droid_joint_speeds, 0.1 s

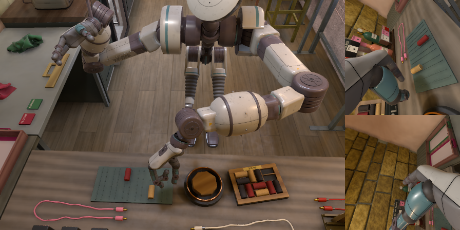R joints 40 63 54 143 53 -83 144, 526 -485 455, 92 37 15, 40 -86 -32, 119, tips 21 -14 152, 30 130 154, 6 130 155. L joints 134 20 -92 92 69 -57 3, 843 -142 110, 41 20 -89, -37 93 3, 13, tips 21 -34 153, 23 -82 155, 9 -54 93. Torso joints 285. Base. Camera 1211 -49 981, -61 -9 -78, -10 99 -4

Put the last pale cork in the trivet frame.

[0.00, 0.00, 0.00, 0.00, 0.00, 0.00, 0.00, 0.00, 0.000, 0.000, 0.000, 0.000, 0.000, 0.000, 0.000, 0.000, 0.000, -0.12, -0.15, -0.02, -0.23, 0.35, 0.37, -0.77, 0.89, 0.000, 0.000, 0.000, 0.000, 0.000, 0.000, 0.000, 0.000, 0.000, 0.000, 0.000, 0.000, 0.00]
